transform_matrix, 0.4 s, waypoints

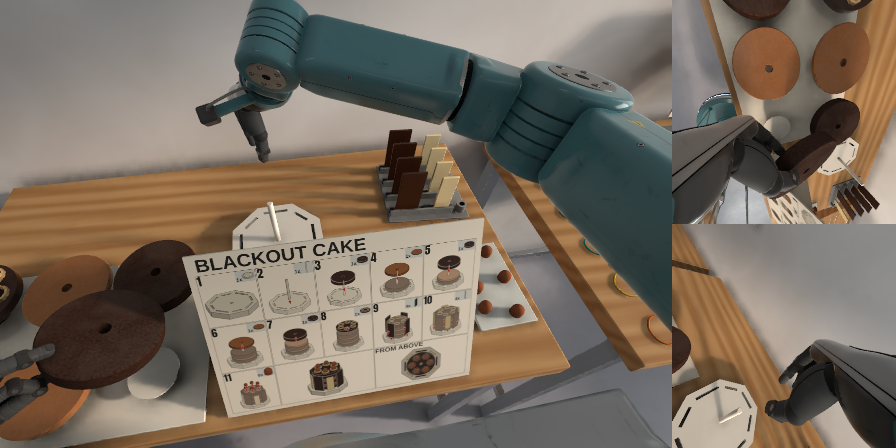R 552 38 1138, 1 0 -100, 94 34 1, 17, tips 15 25 125, 15 70 126, 7 43 75. L 291 323 1049, 57 -82 -7, 4 -6 100, 9, tips 16 -33 124, 15 -69 125, 6 -45 63. Base. Head -10 52. Camera 106 -13 1485, 61 -11 -79, -18 -98 0
right matrix: -0.344 0.939 0.009 0.552 0.939 0.344 0.003 0.038 0.000 0.010 -1.000 1.138; gripper: 0.017; thumb: 0.015 0.025 0.125; index: 0.015 0.070 0.126; middle: 0.007 0.043 0.075
left matrix: 0.820 0.043 0.571 0.291 0.573 -0.057 -0.818 0.323 -0.002 0.997 -0.071 1.049; gripper: 0.009; thumb: 0.016 -0.033 0.124; index: 0.015 -0.069 0.125; middle: 0.006 -0.045 0.063
base: 0.000 0.000 0.000
head: -0.176 0.909

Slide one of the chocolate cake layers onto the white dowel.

right matrix: -0.344 0.939 0.009 0.552 0.939 0.344 0.003 0.037 0.000 0.010 -1.000 1.138; thumb: 0.015 0.025 0.124; index: 0.015 0.069 0.126
left matrix: 0.819 0.039 0.573 0.291 0.574 -0.053 -0.817 0.323 -0.001 0.998 -0.066 1.050; gripper: 0.000; thumb: 0.016 -0.040 0.122; index: 0.016 -0.060 0.123
base: 0.001 0.006 -0.019
